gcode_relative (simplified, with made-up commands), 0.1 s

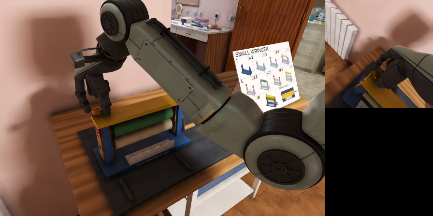R 701 277 195, 0 0 -100, 97 25 0, 15, tips 6 31 149, 35 77 151, 8 54 86, -13 50 77. Base. Camera 219 388 474, 71 -48 -51, -55 -84 2

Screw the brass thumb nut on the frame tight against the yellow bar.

G91 G1 X0.0 Y0.0 Z0.0 A0.0 B0.0 C0.0 S0.9
M100 (thumb) 2.9 3.4 -0.3
M100 (index) -2.6 -3.4 -0.9
